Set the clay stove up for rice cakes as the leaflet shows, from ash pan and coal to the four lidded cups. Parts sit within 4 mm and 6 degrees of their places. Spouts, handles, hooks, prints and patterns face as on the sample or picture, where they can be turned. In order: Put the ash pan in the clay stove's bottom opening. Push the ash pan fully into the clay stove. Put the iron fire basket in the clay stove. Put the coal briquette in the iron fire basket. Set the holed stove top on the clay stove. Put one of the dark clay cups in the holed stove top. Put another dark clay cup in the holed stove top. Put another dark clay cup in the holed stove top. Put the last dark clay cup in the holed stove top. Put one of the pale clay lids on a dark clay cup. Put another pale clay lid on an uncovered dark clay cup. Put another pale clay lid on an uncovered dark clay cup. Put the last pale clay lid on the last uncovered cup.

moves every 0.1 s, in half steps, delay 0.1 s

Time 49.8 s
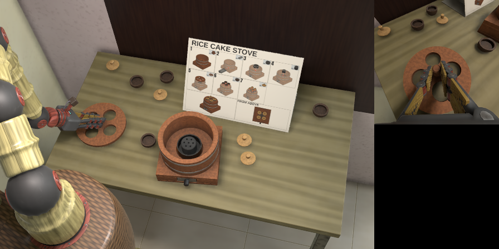C557 R388881501554574541561500421021e355726463

R504470496
R518448492501502501500
R533430484503504500500
R548410473501506499500
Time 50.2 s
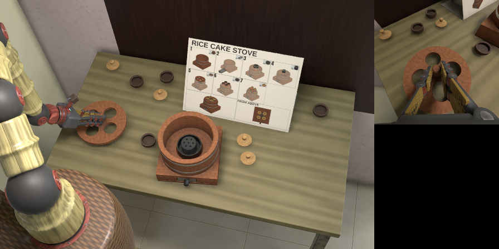C557 R391873500553574540560500420021e359717461

R555402472501506499500
R561404471501506499500
R565410470503508497500
R568412470503508497500
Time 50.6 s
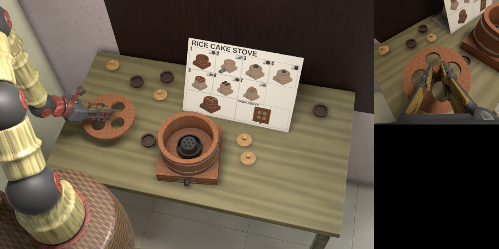C557 R403856494554575538557500418021e367703455

R571416467501508499500
R577424465500508497500
R583432462500508497500
R587446460503508497500
